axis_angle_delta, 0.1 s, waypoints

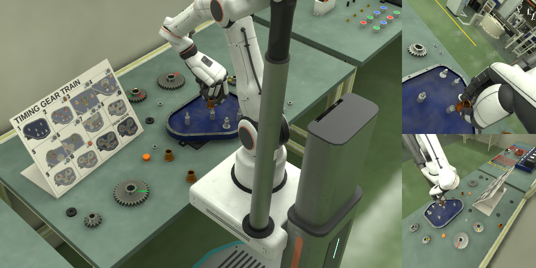R 434 -199 129, 0 2 -100, -94 -35 0, 14, tips 21 46 177, 35 81 178, 8 82 178, -15 61 79, -31 60 72. Base. Camera -569 937 1322, 51 -54 -67, -73 -68 0

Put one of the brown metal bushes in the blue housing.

position: 0.2 -0.9 -0.8; rotation: -0.96 -0.27 0.02 0.9; gripper: 0.1; thumb: 0.3 1.9 -0.6; index: -0.3 -1.3 -0.5; middle: 0.0 -0.6 -0.3; ring: 0.0 0.1 0.0; little: 0.1 -0.1 0.1
base: 0.0 0.0 0.0
